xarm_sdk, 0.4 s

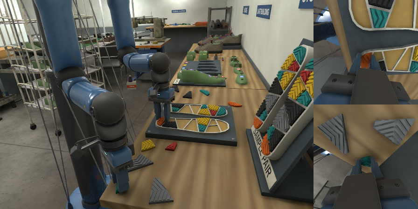R 299 -399 13, 0 0 -100, 75 -67 0, 30. L 336 -52 35, 2 -2 -100, 97 -24 2, 29. Base. Camera 525 -781 432, -25 88 -41, 97 26 -5
right.set_servo_cartesian([298.6, -399.3, 12.8, -180.0, 0.1, 48.2])
right.set_gripper_position(271)
left.set_servo_cartesian([336.4, -52.3, 34.5, 178.7, 1.0, 76.1])
left.set_gripper_position(265)
base.move(0.0, 0.0, 0.0)

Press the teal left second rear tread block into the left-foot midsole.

right.set_servo_cartesian([301.0, -400.2, 37.0, -179.8, 0.1, 48.3])
right.set_gripper_position(218)
left.set_servo_cartesian([336.5, -51.1, 31.9, 179.8, 0.1, 76.1])
left.set_gripper_position(159)
base.move(0.1, -0.2, 0.0)
